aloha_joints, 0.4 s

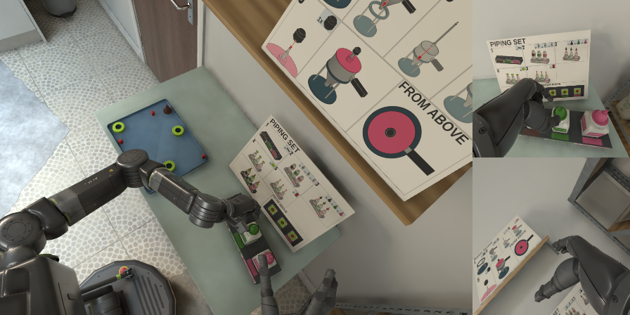R joints 69 -1 -2 121 11 -80 84, 531 -123 553, 63 77 11, 73 -63 26, 96, tips 15 -12 123, 21 106 124, 4 106 125, -13 107 122, -28 104 102. L joints 77 22 -58 98 37 -88 94, 598 28 192, 20 -46 -87, -91 -42 1, 20, tips 15 -23 125, 15 -73 125, 7 -45 65, -10 -42 58, -22 -41 52. Torso joints 238. Base. Camera 359 -83 1067, 30 34 -89, 88 -45 13
[1.340, 0.388, -1.005, 1.713, 0.652, -1.541, 1.640, 0.21, 0.015, -0.023, 0.125, 0.015, -0.073, 0.125, 0.007, -0.045, 0.065, -0.010, -0.042, 0.058, -0.022, -0.041, 0.052, 1.208, -0.022, -0.040, 2.110, 0.197, -1.398, 1.472, 1.00, 0.015, -0.012, 0.123, 0.021, 0.106, 0.124, 0.004, 0.106, 0.125, -0.013, 0.107, 0.122, -0.028, 0.104, 0.102, 0.238, 0.000, 0.000, 0.000]

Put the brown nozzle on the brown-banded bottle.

[1.295, 0.591, -0.959, 1.846, 0.674, -1.614, 1.708, 0.27, 0.015, -0.019, 0.125, 0.015, -0.075, 0.125, 0.006, -0.044, 0.073, -0.010, -0.040, 0.064, -0.021, -0.040, 0.056, 1.207, -0.022, -0.040, 2.110, 0.197, -1.397, 1.472, 1.00, 0.015, -0.012, 0.123, 0.021, 0.106, 0.124, 0.004, 0.106, 0.125, -0.013, 0.107, 0.122, -0.028, 0.104, 0.102, 0.238, 0.000, 0.000, 0.000]
